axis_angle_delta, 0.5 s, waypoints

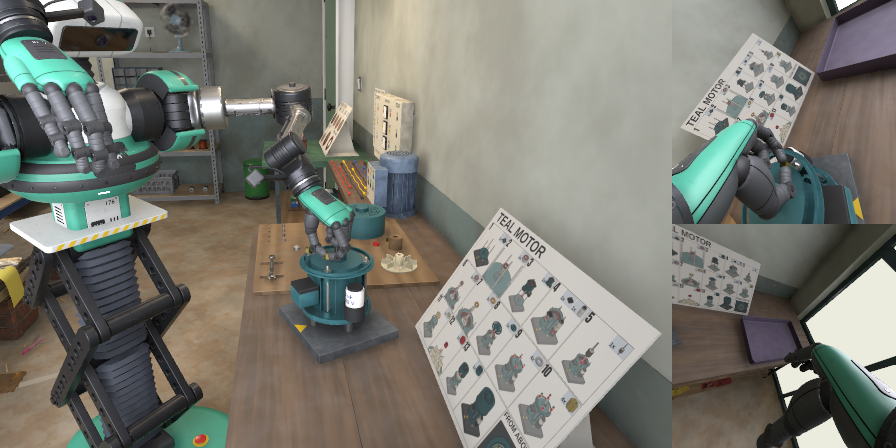R 462 -212 424, 0 0 -100, 100 0 0, 96, tips 15 -12 123, 21 106 124, 4 106 125, -13 107 122, -28 104 102. L 569 147 177, 6 3 -100, -100 2 -6, 0, tips 18 -35 106, 19 -56 108, 7 -45 63, -10 -43 56, -22 -41 51. Base. Camera 1041 -469 539, -56 75 -35, 80 60 0

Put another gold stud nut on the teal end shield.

right position: 0.0 0.0 0.0
left position: 0.4 -0.4 -0.2; rotation: 0.34 -0.89 0.30 0.6; gripper: 0.0; thumb: 0.1 -0.6 -0.2; index: 0.1 0.6 -0.3; middle: 0.0 0.1 0.1; ring: 0.0 0.0 0.0; little: 0.0 0.0 0.0
base: 0.0 0.0 0.0
